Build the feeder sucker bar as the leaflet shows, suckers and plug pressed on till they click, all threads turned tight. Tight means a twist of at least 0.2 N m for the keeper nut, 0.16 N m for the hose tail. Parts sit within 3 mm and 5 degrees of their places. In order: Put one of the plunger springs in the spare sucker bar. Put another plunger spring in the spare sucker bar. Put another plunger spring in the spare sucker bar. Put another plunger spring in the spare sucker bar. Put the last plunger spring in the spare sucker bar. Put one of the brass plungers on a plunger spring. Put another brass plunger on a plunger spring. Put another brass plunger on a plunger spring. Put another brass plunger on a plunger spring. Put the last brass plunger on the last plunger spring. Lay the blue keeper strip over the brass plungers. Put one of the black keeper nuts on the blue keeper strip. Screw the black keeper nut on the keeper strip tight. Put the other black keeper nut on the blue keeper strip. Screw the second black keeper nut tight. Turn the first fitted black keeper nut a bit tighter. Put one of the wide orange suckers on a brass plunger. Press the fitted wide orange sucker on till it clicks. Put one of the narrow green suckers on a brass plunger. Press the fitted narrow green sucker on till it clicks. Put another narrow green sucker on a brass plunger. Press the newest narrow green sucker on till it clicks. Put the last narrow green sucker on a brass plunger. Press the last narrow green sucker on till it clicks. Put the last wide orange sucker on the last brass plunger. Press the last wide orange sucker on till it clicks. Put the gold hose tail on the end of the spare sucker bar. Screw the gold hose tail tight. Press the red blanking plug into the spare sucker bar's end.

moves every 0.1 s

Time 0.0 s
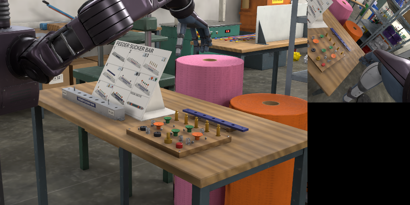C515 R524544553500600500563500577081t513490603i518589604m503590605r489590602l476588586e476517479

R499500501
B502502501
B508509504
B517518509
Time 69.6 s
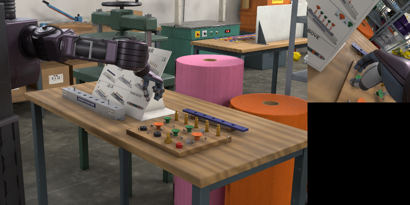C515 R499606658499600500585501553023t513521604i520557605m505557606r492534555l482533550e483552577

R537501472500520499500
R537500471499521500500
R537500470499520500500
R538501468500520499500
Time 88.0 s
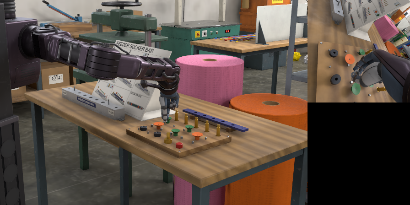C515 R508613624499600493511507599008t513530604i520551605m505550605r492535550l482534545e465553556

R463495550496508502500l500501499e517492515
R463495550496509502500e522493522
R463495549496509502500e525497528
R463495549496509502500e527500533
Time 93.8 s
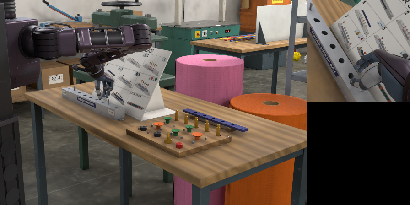C515 R447616703500600500550500587023t513522604i520557605m505557605r492533554l482532549e486548644

Rl500500501
hold
Rt500496501i499505501m500497498
Rt500487502i498515502m499486489
Rt500476500i497525500m499480474
Rt500473498i495526497m500484465
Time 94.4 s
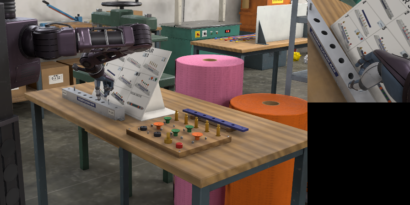C515 R447616703500600500550500587035t512510606i519572607m504543593r492533555l482532550e486548644

Rt500479497i494517496m501493471
Rm501498485
Ri498503499
Rm500500497
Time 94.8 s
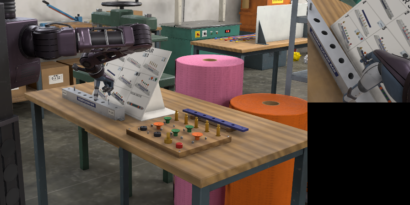C515 R447616703500600500550500587061t512489603i513589603m505536564r492533555l482532550e486548644

hold
Rm500501498
R499498499t500505501i500491502
R504491495t500512501i500482502
R510483489t500513501
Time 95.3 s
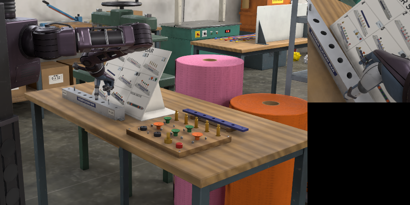C515 R447615703500600500550500587052t513494604i513581605m505537562r492533555l482532550e487547643

R522479478t500513500i500488500
R531479468t500512500i500489500
R538481462500501500500t500513500i500489500
R538484461t500512500i500488500e506496428
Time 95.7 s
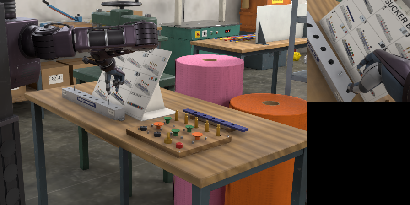C515 R461606689500600500550500586025t513512605i513563606m505537562r492533555l482532550e492544623

R538486461t500510500i500494500e499500427
R538486460t500509500i500495500
R538486459t500502500i500494499
R537486459500501500500t500502500i500498500
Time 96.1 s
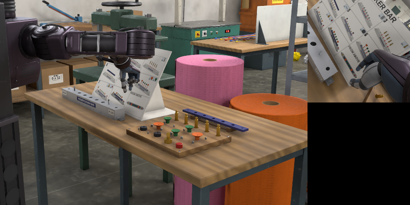C515 R477601673500600501550500586013t513520605i513555605m505537562r492533555l482532550e489546593

R537486460t500503499i500496499
R539486461t501508498i501493498m500500498r500500498l500501499
R543487469499501499500t500501500i500501500m500500501r499500500l500500501e479516466
R548487479m500500501r500500501l500500501e488510483
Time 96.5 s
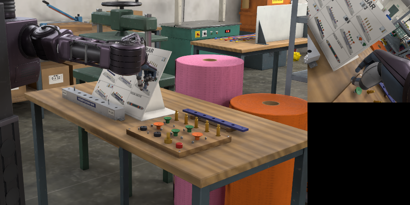C515 R493595659500600501552500586007t513524604i513553605m505536562r492533555l482533550e480553572

R553487492i499505501m500500501e499502499
R555491501e507495510
R552505508
R545522510
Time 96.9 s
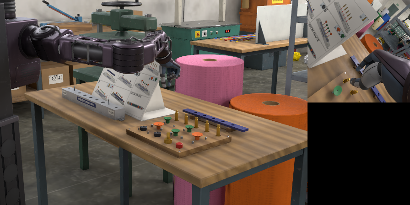C515 R515595659499600500552500586011t513522604i513556605m505537562r492533556l482533550e481553574

R531539508
R518548505500501499500
R508545502
R502533501
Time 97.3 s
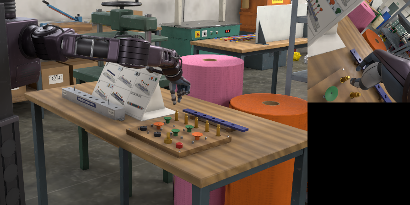C515 R522611661500600500552500585011t513522604i513556605m505537562r492533556l482533550e485551581

R499518501
hold
hold
R498500500
hold
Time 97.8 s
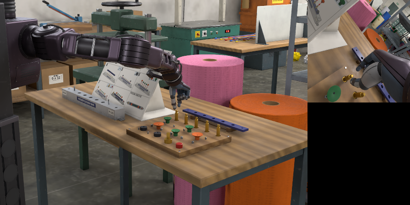C515 R522614661500600500552500585011t513522604i513556605m505537562r492533556l482533550e485551582

R499503500
R499508501
R499513501
R499516501
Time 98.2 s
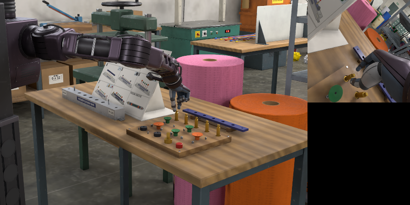C515 R522616661500600500552500585011t513522604i513556605m505537562r492533556l482533550e486551583

R499516500
R499513500
R499508500
hold
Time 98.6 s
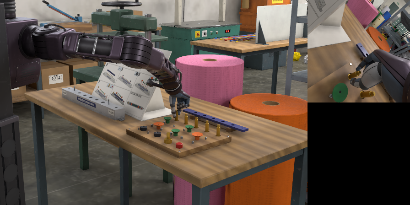C515 R522623661500600500552500585011t513522604i513556605m505537562r492533556l482533550e486551585

hold
hold
Rt500505500i500496500
hold
Rt500505500i500496500
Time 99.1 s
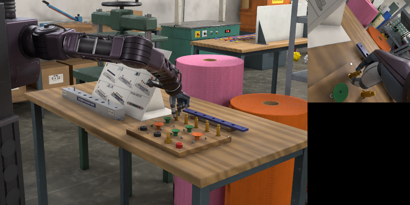C515 R522623661500600500552500585007t513525604i513553605m505536562r492533556l482533550e486551585

Rt500504500i501495500
Rt500504500
Rt500504500i501495500
Rt500503499i500497499
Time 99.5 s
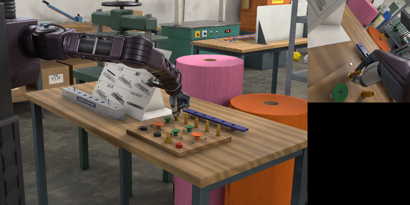C515 R522623661500600500552500585002t513528605i514550606m505536562r492533556l482533550e486551585

Rt501506498i501494498m500500498r500500498l500500498
Rm500500497l501500498
Rt501508498i501493498r500500497
Rm500500497l501500498
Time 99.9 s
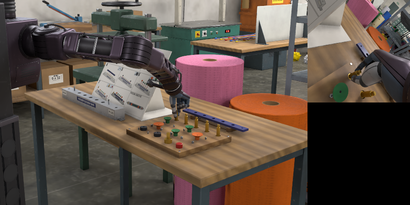C515 R522623661500600500552500585001t513529604i514549605m505537560r492533554l483533549e486551585

Rm500500497r500500498l500500498
hold
R499498501m500500498r500500498l500501498
R499488501
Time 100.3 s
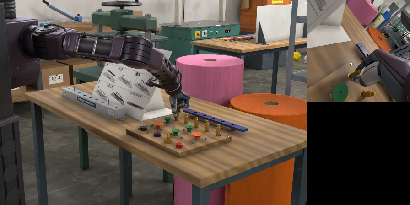C515 R522623661500600500552500585001t513529605i513549606m505537557r492533552l482533547e486551585

R497475500
R490462498499500500500r499501499l500501499
R479457496
R464466492498500501500
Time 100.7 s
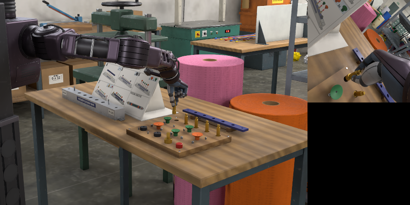C515 R519610660500600499552500585001t513529605i513550606m505537556r492534550l482534545e484551579

R452479489498500502500
R444490491497499502500
R442496496497499502500
R443499509496499503500
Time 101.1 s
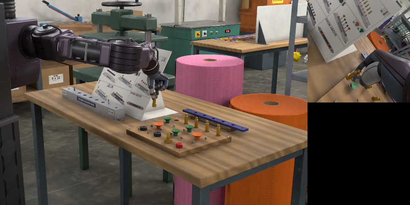C515 R501604656499600497552503585001t513529605i513550606m505537556r491534550l482534545e479552572

R446500521496500503500
R452500533496500503500
R456500540497499503500
R461499546497499503500
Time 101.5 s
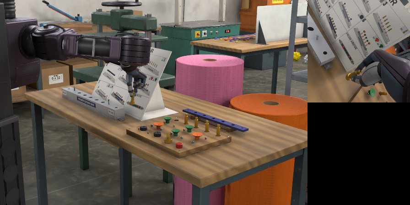C515 R479604667495599491551510585001t513529605i513550606m505537556r491534550l482534545e487549586

R464499548496499502500e518480573
R467499550496500502500e511477575
R468499551497500502500
R468499551497500502500
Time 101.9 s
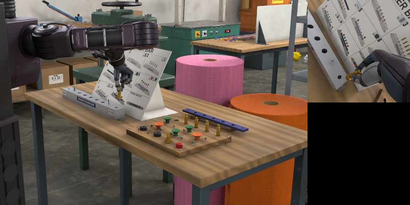C515 R465604687492599486551516585001t513529605i513550606m505537556r491534550l482534545e492541617

R468499549497499502500
R467499549497499502500
R465499548497499503500e480493559
R464498548497500502500e474488558
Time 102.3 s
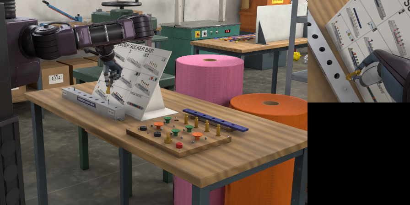C515 R452604707489597481549522584001t513529605i513550606m505537556r491534550l482534545e486538643

R463498546498500502500e469486554
R462498545498500501500e467493550
R460499543498499501500e465500546
R459500542498499501500e463505543
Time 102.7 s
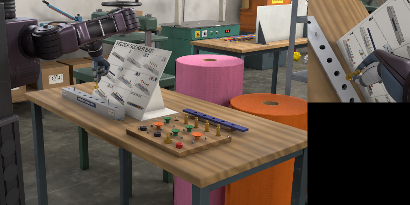C515 R437603725487596477548527583001t513529605i513550606m505537556r491534550l482534545e473535664

R458501541499499502500e460506540
R459507539499500501500
R461513536
R472519526
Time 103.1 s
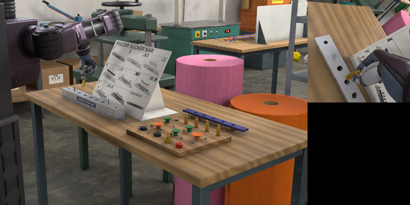C515 R421606741486595474548530583001t513529605i513550606m505537556r491534550l482534545e456540679

R484520514
R495514504
hold
R500500500
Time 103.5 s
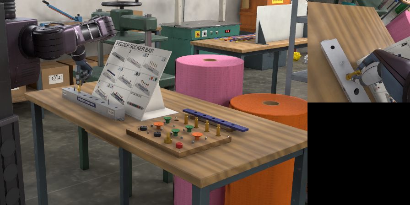C515 R417612745486596474548529583001t513529605i513550606m505537556r491534550l482534545e451544683

R500499500501500500500
hold
hold
R499502499
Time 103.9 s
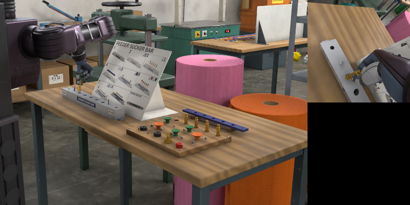C515 R417612745486596475547529583001t513529605i513550606m505537556r491534550l482534545e451544683

R499504499
R500504499
R500502500
R501501502
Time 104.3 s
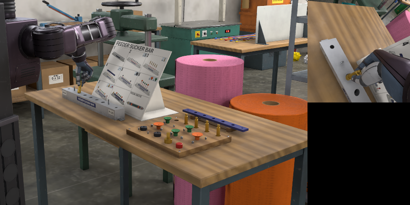C515 R417613745486596475548529583001t513529605i513550606m505537556r491534550l482534545e451545683

R501501503501500499500
R499500499507500496500
R496500494513500492500
R494501490517500490500
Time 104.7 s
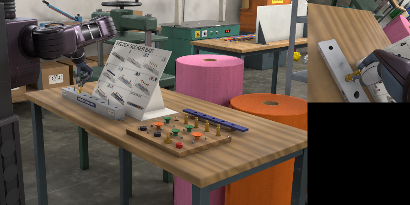C515 R417614745491598484549519585001t513529605i513550606m505537556r491534550l482534545e452544682

R494503490517500490500e501493499
R495505494512500494500
R497506497
hold
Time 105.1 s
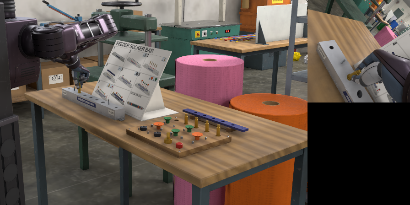C515 R416616743500600500550500587001t513529605i513550606m505537556r491534550l482534545e452543682

hold
hold
Rt501505499i501494499
Rt500502500i500498500
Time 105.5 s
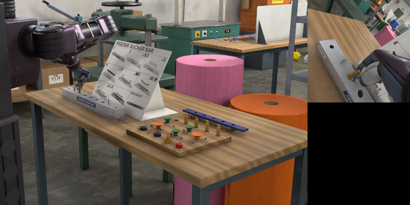C515 R416616743500600500550500587001t513529605i513550606m505537556r491534550l482534545e452544682

Rt500499500i500501500
Rt500497500i500503500
Rt500495499i500505499
Rt500494499i499506499m500500502r500500502l500500501
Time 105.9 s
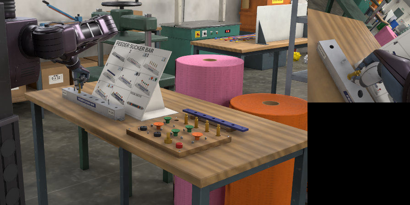C515 R416616743500600500550500587006t513526605i514552606m505537556r491534550l482534545e452544682

Rt500496500i499504500m500499503r500500504
Ri499502500m500499503l501498503
R499498500m500499503r500500503l501498503
R499488500m500500502l500499503
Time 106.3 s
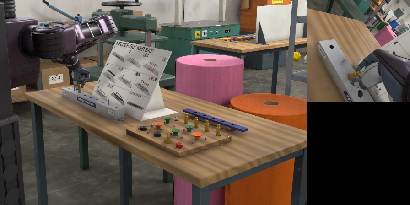C515 R416616743500600500550500587011t513522605i513557605m505536560r491534554l482533548e452544682

R501477497m500500502r500500502
R513474485r500500501
R527478471m500501501l501500501e530478477
R537486462e537481469
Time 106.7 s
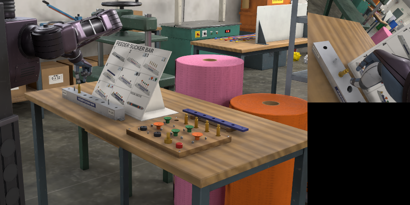C515 R421607738500600500550500587011t513522605i512557605m506536561r491534555l482533549e459537677

R540494459m500501501
R541499458
R541500457499501500500
R540501456e534498454
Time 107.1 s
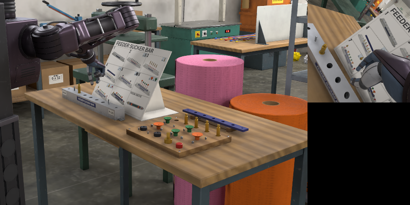C515 R438606721499600500550500587012t513522605i512557605m506536562r491534556l482533550e475534661

R539501456e530497451
R538501455e527499446
R537501455e525503441
R535501454e521511437
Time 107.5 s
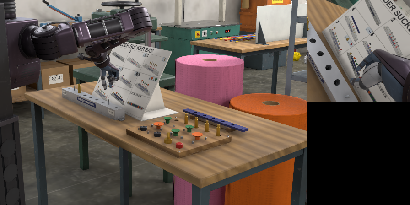C515 R454606703499600500550500586012t513522605i512557605m506536562r491534556l482533550e487534639

R535501454500501499500e518520430
R534502453e512525424
R534501453e504526419
R534500452e494525420
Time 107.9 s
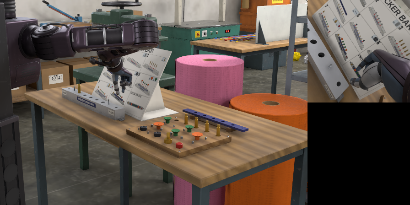C515 R468607685500600501551499586012t513522605i512557605m506536562r491534556l482533550e492543609

R534501452499501500500
R535501453
R537501455
R540501457
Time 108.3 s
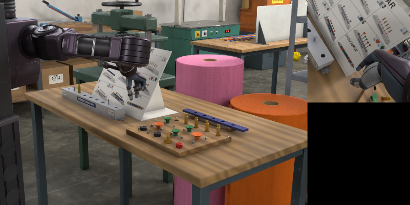C515 R483607665500600500552500586012t513522605i512557605m506536562r491534556l482533550e484551580

R542502460
R546502465e477511469
R550501471e485507481
R554501482e497501496
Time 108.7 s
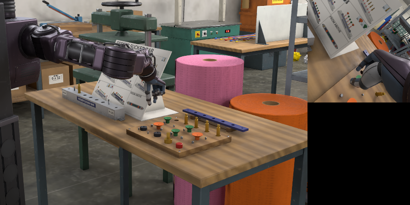C515 R499608652499600500552500586012t513522605i512557605m506536562r491534556l482533550e475555566

R557502492500501499500e508496510
R557504501e516494521
R554508505
R540513506499500499500
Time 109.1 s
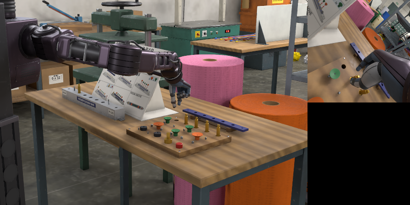C515 R524610649499600501553500585012t513522605i512557605m506536562r491534556l482533550e480553572

R524517504
R509512502
hold
R499500501
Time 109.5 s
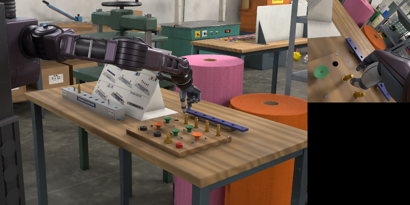C515 R531614650500600500553500585012t513522605i512557605m506536562r491534556l482533550e483552577

hold
hold
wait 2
R498500502
hold
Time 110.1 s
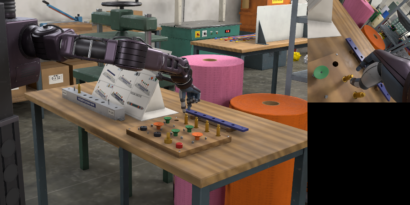C515 R531614650500600500553500585012t513522605i512557605m506536562r491534556l482533550e483552577

R498500501
hold
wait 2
R499505500
R499511500
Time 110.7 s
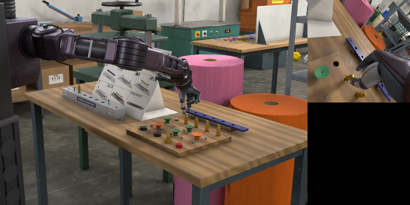C515 R530616650500600500552500585012t513522605i512557605m506536562r491534556l482533550e483552578

R499516500
R499516500
R499513500
R499510501
